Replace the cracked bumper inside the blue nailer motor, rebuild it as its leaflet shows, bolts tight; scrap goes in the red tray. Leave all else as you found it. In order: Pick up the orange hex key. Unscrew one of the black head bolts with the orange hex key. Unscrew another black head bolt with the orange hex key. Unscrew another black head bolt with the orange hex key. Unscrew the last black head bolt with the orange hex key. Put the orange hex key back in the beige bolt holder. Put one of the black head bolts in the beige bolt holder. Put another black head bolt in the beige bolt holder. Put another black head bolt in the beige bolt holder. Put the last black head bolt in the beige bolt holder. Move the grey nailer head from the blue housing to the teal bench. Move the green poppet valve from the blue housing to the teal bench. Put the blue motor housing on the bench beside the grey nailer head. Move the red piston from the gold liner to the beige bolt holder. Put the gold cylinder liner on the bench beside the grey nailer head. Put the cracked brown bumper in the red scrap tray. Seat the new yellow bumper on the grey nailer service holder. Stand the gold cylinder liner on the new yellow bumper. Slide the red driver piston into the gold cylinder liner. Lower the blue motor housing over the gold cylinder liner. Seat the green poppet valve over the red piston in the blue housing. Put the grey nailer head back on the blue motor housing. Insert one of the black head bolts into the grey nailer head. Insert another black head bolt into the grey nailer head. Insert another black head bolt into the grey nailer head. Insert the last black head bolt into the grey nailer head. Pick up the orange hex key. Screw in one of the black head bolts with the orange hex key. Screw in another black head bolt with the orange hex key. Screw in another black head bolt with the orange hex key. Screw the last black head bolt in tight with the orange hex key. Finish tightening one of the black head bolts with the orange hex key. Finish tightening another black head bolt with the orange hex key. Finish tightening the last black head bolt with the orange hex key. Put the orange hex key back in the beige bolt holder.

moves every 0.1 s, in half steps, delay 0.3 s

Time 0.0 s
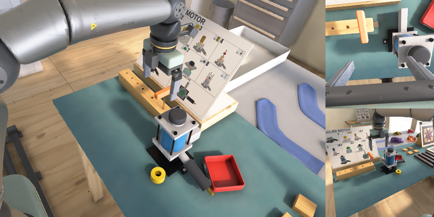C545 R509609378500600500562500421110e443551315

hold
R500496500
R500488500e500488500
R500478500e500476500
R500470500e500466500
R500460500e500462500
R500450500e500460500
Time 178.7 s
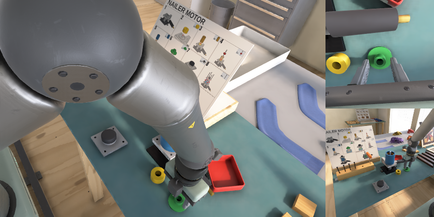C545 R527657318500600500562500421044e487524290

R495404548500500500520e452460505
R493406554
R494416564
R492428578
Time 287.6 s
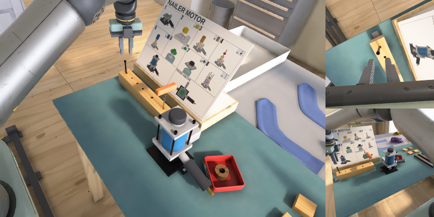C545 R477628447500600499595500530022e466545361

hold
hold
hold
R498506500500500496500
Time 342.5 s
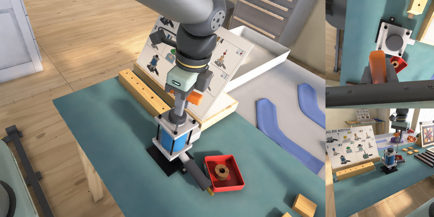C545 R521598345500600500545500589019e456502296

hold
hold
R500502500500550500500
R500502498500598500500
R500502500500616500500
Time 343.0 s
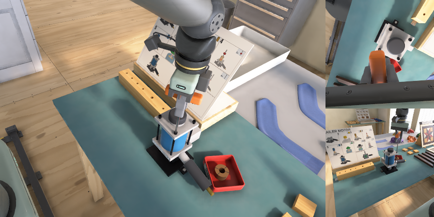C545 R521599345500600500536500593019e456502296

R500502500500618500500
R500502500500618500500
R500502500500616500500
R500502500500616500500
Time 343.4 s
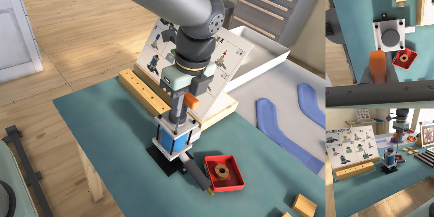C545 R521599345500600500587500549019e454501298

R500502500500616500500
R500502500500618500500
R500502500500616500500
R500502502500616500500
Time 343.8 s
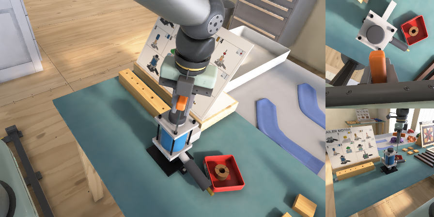C545 R521599345500600500593500464019e452501302

R500502502500618500500
R500502502500618500500
R500502502500616500500
R500502502500616500500
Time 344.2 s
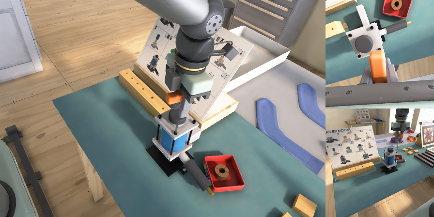C545 R521600345500600500531500405019e451500305

R500502502500616500500
R500502502500616500500e498500506
R500502502500616500500
R502502500500616500500
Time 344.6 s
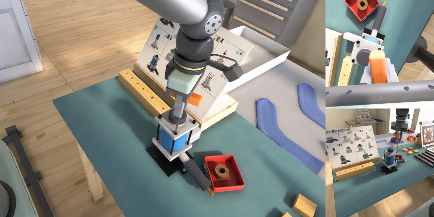C545 R521600346500600500446500416019e449500308

R502502500500616500500
R502502500500618500500
R500502500500618500500
R500502500500616500500
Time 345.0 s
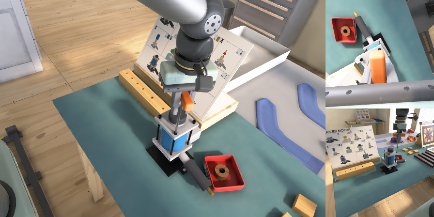C545 R521600346500600500401500488019e448500310

R500502500500608500500
R500496500498568500500
R500490500498516500500
R500488500500454500500
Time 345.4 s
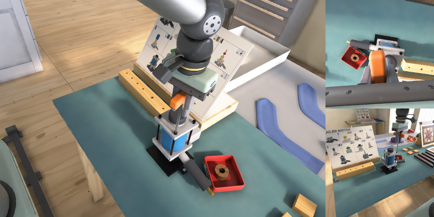C545 R521600346500600501427500569019e447500313

R500494500502406500500
R498500502500388500500
R498500500500384500500
R500500500500384500500
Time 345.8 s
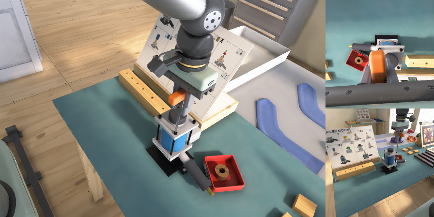C545 R521598346500600500424500565019e446500313

R500500500500384500500
R498500500500384500500
R498500500500384500500
R500500498500384502500
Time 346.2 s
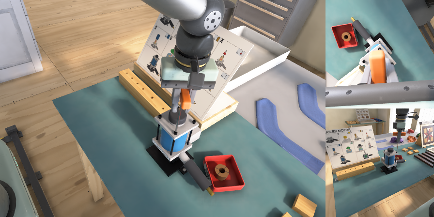C545 R521598346500600500402500483019e447500311

R500500498500384502500
R500500500500384500500
R500500500500384500500e508500482
R500500498500382500500
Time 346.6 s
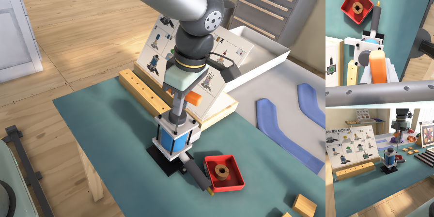C545 R521598346500600500451500413019e448500308

R502500498500384500500
R500500500500384500500
R502500500500382500500
R502500498500384500500
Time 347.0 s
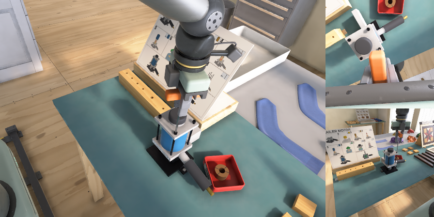C545 R521598345500600500536500407019e450500305

R500500500500384500500
R500500502500384500500
R502500500500384500500
R502500500500384500500
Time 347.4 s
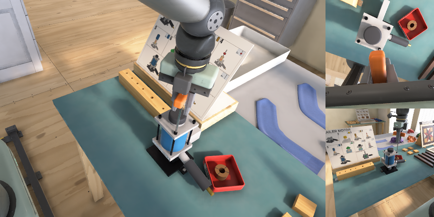C545 R521598345500600500595500469019e451500303

R500500500500382500500
R500500502500382500500
R500502502500392500500e513506480
R500506500500434500500
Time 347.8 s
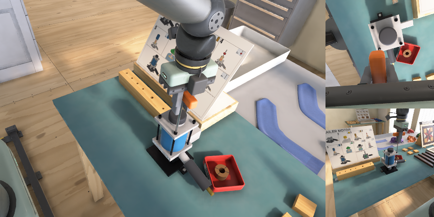C545 R521598345500600500584500554019e453501300

R500510498500476500500
hold
hold
R500502500500550500500
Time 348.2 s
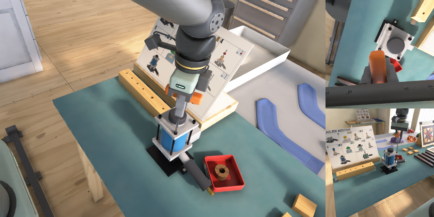C545 R521599345500600500536500593019e455502297

R500502500500600500500
R500502500500616500500
R500502500500616500500
R500502500500616500500
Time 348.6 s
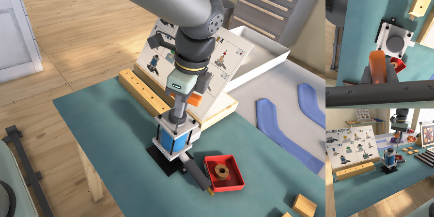C545 R521600345500600500558500582019e455502297

R500502500500616500500
R500502500500616500500
R500502500500618500500
R500502500500616500500
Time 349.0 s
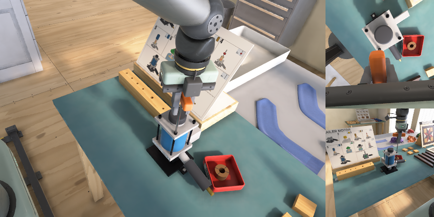C545 R521600345500600500600500507019e453501301

R500502500500616500500
R500502500500616498500
R500502500500618498500
R500502502500618500500
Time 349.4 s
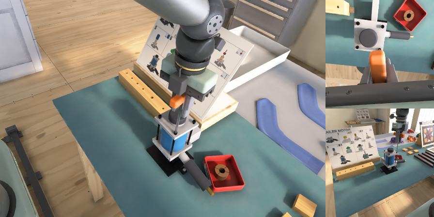C545 R521600345500600500569500427019e451501304

R500502502500616500500
R500502502500616500500
R500502500500616500500
R502502500500616500500
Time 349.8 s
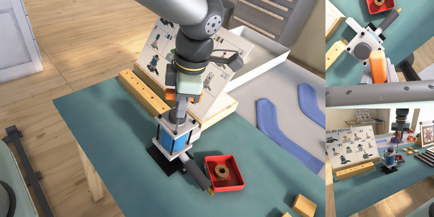C545 R521600345500600500487500401019e450500307

R502502500500616500500
R502502500500616500500
R500502500498616500500
R500502500498618500500e498500508
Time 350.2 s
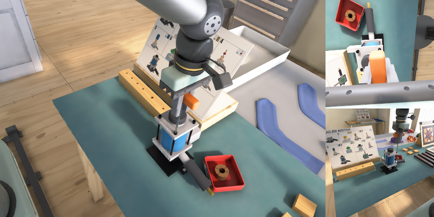C545 R521600346500600500415500447019e448501310

R502502500500618500500
R502502500500616500500
R500502500498608500500
R500496500498568500500
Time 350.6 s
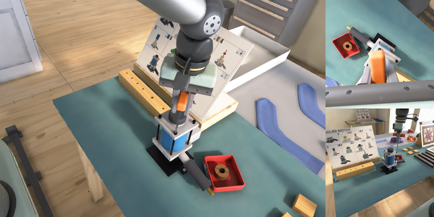C545 R521600346500600500405500532019e447501312

R500488500500516500500
R500488500500458500500
R498496502500414500500
R498500502500398500500
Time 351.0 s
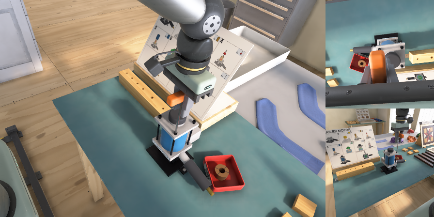C545 R521599346500600500442500582019e446501315

R498500500500396500500
R500500498500394500500
R500500500502394500500
R500500500502394500500
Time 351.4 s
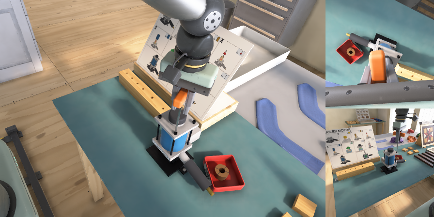C545 R521598346500600500405500532019e446500313

R500500498500394500500
R500500500500396500500
R498500500500396500500
R498500498500394500500
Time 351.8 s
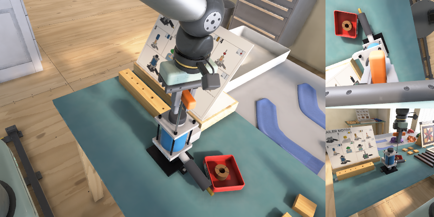C545 R521598346500600500411500454019e447500310

R500500498500394500500
R500500500500394500500
R500500500500394500500
R502500498500396500500
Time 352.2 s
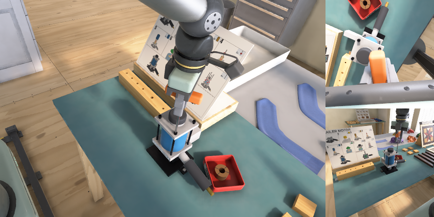C545 R521599345500600500471500404019e448500308

R502502498500402500500
R500506500500438500500
R500510500
R500508500
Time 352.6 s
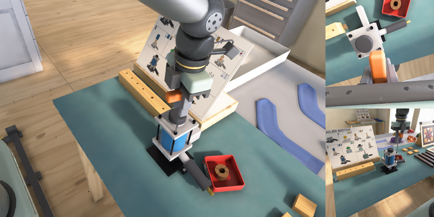C545 R521599345500600500548500412019e450500306

R500502500500500500500
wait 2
R500502500500548500500
R500502500500596500500
R500502502500612500500e498500506
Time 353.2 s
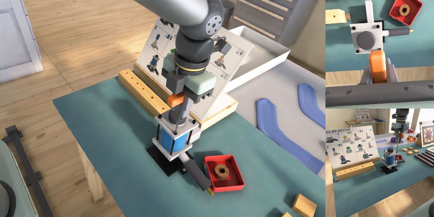C545 R521600345500600500563500422019e451500305

R500502502500614500500
R500502502500614500500
R500502502500614500500
R500502500500612500500
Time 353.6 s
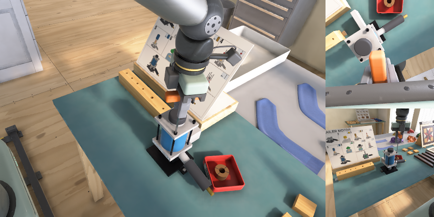C545 R521600345500600500512500401019e450500307

R500502500500612500500
R502502500500614500500
R502502502500614500500
R502502502500612500500
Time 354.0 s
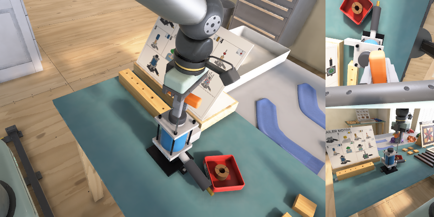C545 R521600346500600500433500426019e449500309

R500502500500612500500
R500502500500614500500
R502502500500604500500
hold
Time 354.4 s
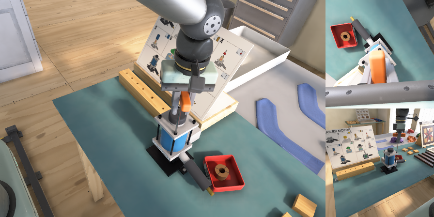C545 R521600346500600500400500503019e448501312

R500498500500506500500
R500486500500492500500
R500472500500494500500
R502464502500488500500
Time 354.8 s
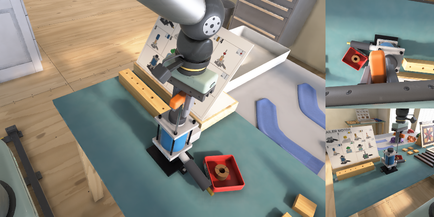C545 R521600346500600500423500564019e447501315

R502464502500476500500
R506472504500448500500
R508484506500420500500
R512494510500402500500
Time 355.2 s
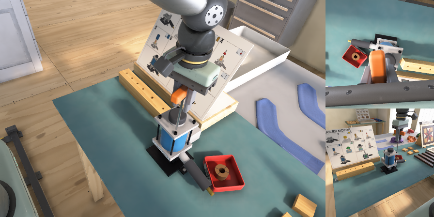C545 R521595346500600500419500559019e445500313

R512498510500392500500
R512500510500390500500
R512500510500390500500
R512500510500390500500
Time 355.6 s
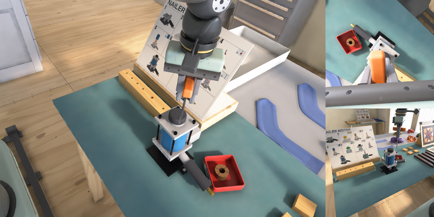C545 R523591347500600500400500508019e446500312

R512500508500388500500
R512500508500388500500
R512500510500390500500e522506487
R512500510500390500500
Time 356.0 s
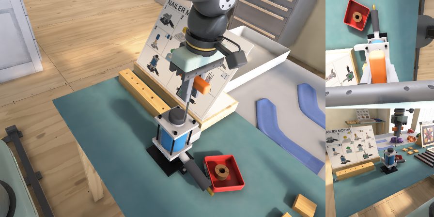C545 R526591349500600500427500431019e450501311

R514500508500390500500
R512500510500390500500
R512500510500390500500
R512500510500388500500
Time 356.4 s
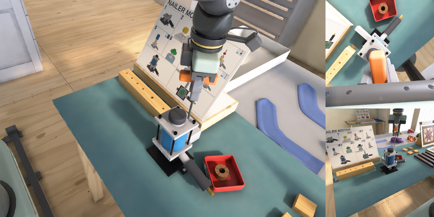C545 R528591351500600500503500400019e454502309

R512500508500388500500
R512500508500388500500
R512500508500390500500
R510502510500390500500
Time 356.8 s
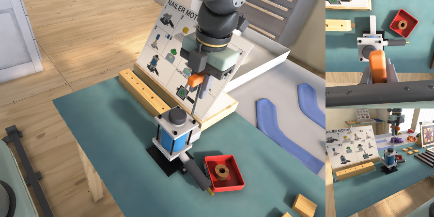C545 R531591353500600500576500436019e458504308

R508504508500388500500
R506508506500388500500
R504510502500390500500
R504512502500390500500
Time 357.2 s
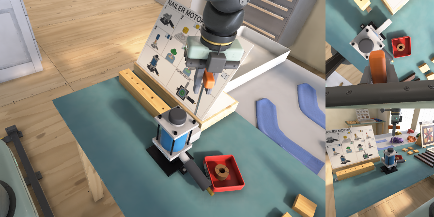C545 R534591355500600500599500514019e463506306

R502514500500390500500
R500514500502394500500e521512473
R500512500502404500500
R500508500500430500500
